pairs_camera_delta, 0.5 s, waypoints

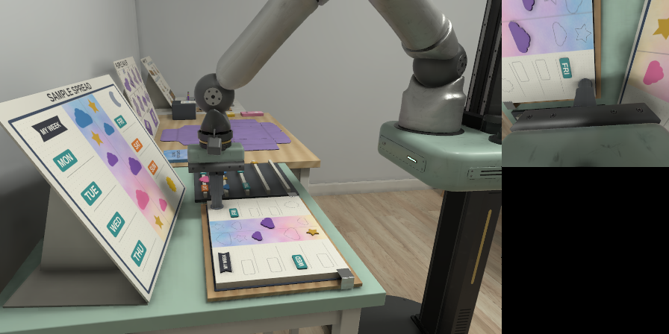R -72 72 764, -1 95 32, -99 4 -16, 0. Base. Camera 356, 1 -94 -33

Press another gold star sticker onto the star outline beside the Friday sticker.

position x=+10 y=-29 z=+22 rotation rx=+0.2 ry=+0.0 rz=-0.3 grip=+31 | base forward=+0 left=+0 turn_left=+0.0
